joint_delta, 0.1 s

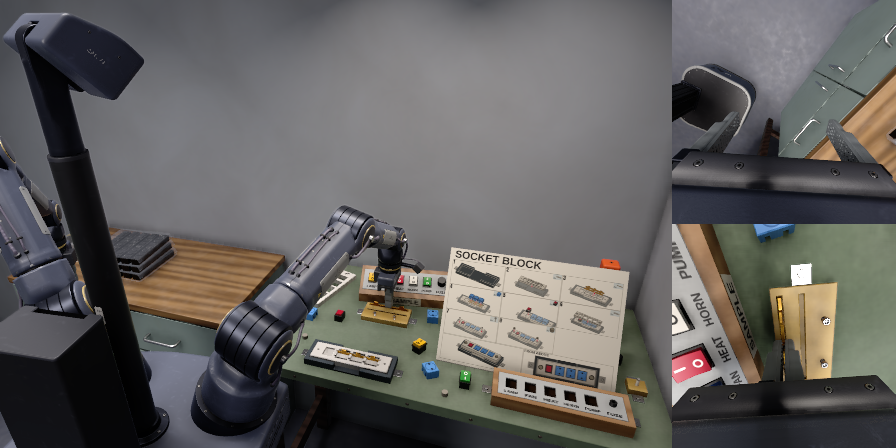R joints 15 70 -9 43 -12 61 84, 638 -377 34, 1 0 -100, -99 12 -1, 2. L joints 32 15 -9 107 -17 47 -97, 331 471 180, 0 0 -100, 92 40 0, 110. Torso joints 576. Base. Camera -561 -511 877, 88 21 -43, 22 -97 -3

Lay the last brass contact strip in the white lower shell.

R498493500502500506500498
